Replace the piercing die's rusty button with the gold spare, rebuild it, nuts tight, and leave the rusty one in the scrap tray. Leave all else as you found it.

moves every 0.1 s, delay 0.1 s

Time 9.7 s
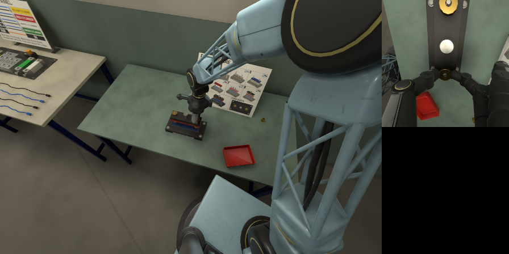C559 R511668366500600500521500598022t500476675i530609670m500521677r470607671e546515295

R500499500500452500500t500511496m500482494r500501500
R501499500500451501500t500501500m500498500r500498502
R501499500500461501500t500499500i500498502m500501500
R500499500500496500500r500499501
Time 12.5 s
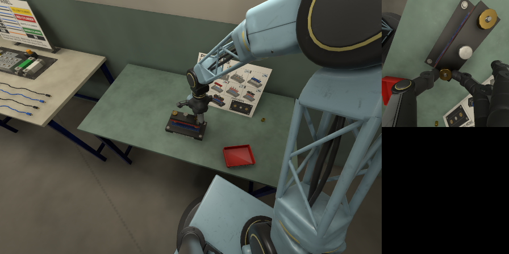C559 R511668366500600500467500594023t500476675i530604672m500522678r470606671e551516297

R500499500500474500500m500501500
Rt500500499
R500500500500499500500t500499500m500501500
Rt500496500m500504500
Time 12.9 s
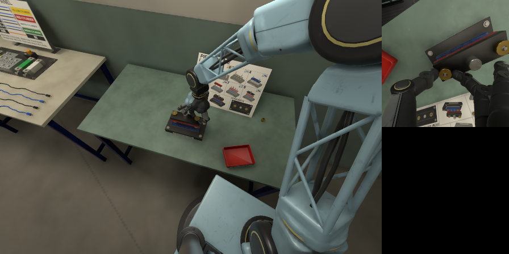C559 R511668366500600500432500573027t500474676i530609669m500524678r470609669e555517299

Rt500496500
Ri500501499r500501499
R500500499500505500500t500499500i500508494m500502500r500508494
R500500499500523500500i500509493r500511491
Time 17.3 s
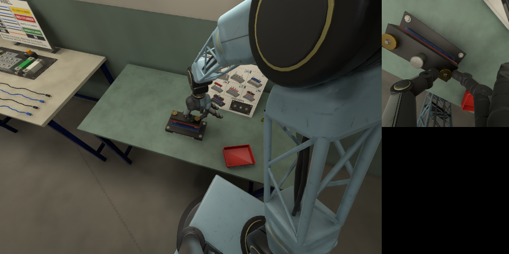C559 R511668366500600500596500529026t500474676i530620661m500524678r470621660e535515291

R500500500501451500500t500507497i500497503m500484494r500498502
R500499500500451500500t500511496i500492507m500481493r500494505
R500499499499452500500i500492506r500492506
R500499499499452501500i500492506r500492506
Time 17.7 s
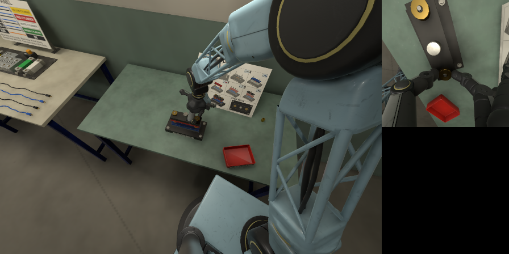C559 R511668366501600500546499589024t500474675i530618663m500522678r470617664e543515294

R501499499500452501500i500492506r500494504
R501499500500452500500t500510497i500492505r500494504
R500499500500451500500t500506498i500497502m500490497r500498501
R500499500500451500500t500501500i500504497m500499500r500503498
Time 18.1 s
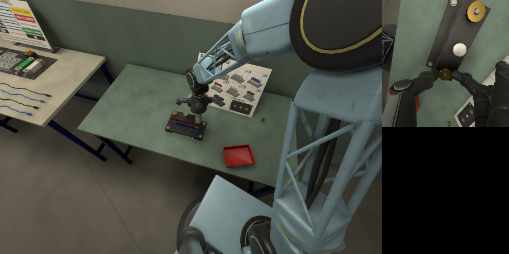C559 R511668366500600500476500597024t500474675i530608670m500522678r470609670e551516297

R501499500500461501500t500499500m500501500
R501500500500496500500
R501500500500531500500t500499500m500501500
R499500499500547500500e487498495
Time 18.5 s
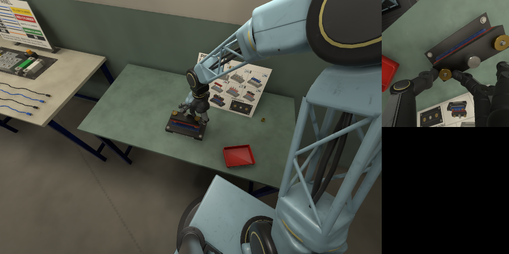C559 R511668366500600500443500582028t500473675i530613666m500524678r470612668e553516298

R500500500500550500500t500497500m500503500
R501500500500549500500t500498500m500502500
R499499500500548500500i500502499m500502500r500502499
R500500500500548500500t500499500i500506495m500502500r500507495
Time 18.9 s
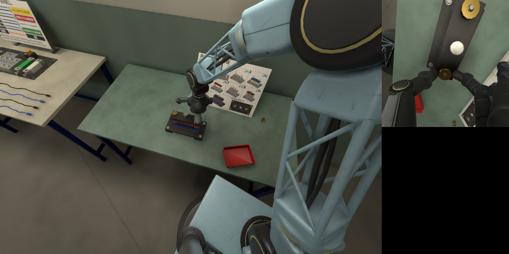C559 R511668366500600500519500598032t500471676i530614666m500526678r470612667e546515295

R501500500500549500500t500499500i500508494r500508493
R500500499500549500500t500501500i500509492m500498500r500510491
R499499499500548500500t500504500m500495500
R500500500500548500500m500495500r500508493
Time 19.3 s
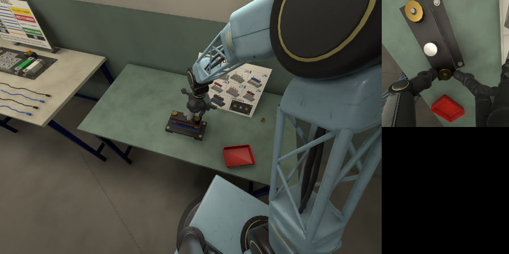C559 R511668366500600500574500567034t500470676i530621660m500527678r470617664e540515293

R500500500500535500500t500504500m500495500
R500500500500516500500t500504501m500500499
Rt500503499i500498502m500492497r500503498
Rt500507498i500493506m500485495r500498501
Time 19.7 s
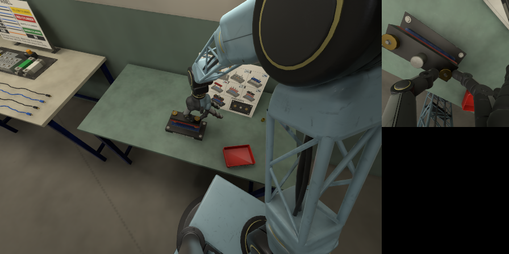C559 R511668366500600500597500522027t500474676i530625657m500525679r470622660e536515291

Rt500510496i500493506m500481494r500493505
R500500500500487500500i500492506m500482494r500492506
R500500499500467500500t500511496i500492506m500482494r500492506
R500499499500455500500i500492506r500492505
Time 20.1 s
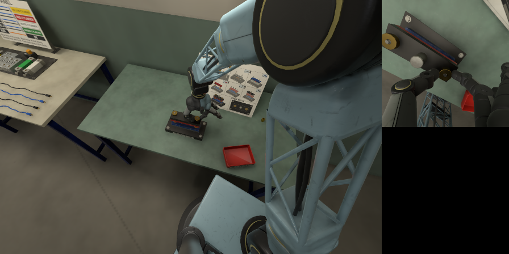C559 R511668367500600500593500536024t500475676i530616663m500523678r470616664e538515292

R500499500500452500500i500492505r500492505
R500500500500451500500i500492505r500492505
R500499500500451500500i500492505r500492505
R500499500500452501500i500492505r500492505
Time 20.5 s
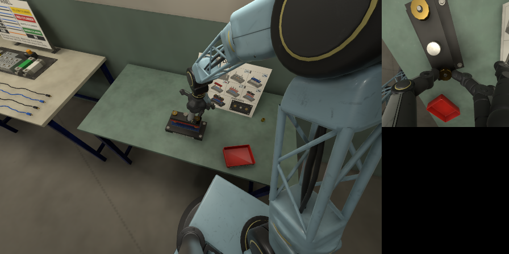C559 R511668366500600500554500584024t500475675i530608669m500523678r470607669e543515294

R500500500500452501500i500492505r500491504
R501499500500452500500i500494503r500493504
R500499500500452500500t500506498i500499500m500490497r500498501
R500500500500452500500t500501500i500504498m500499500r500504498
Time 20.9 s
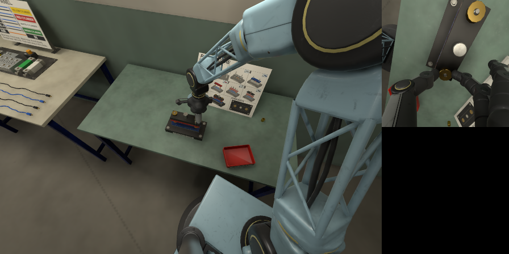C559 R511668366500600500485500599024t500475676i530599675m500523678r470597675e550516297

R501499500500461501500t500499500m500501500r500505497
R500500500500496500500r500504498
R500500500500531500500m500501500
R499500500500546500500t500499500
